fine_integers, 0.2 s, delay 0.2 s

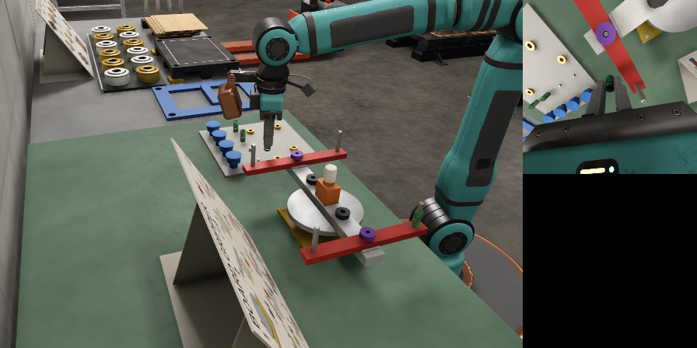R 558 -126 136, 0 -1 -100, 36 93 -1, 16. Base. Camera 942 716 632, -34 -77 -54, -92 38 4
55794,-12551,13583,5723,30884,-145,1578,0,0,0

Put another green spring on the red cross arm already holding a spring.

57533,-1178,15805,4752,31024,-7,1086,-5,0,0
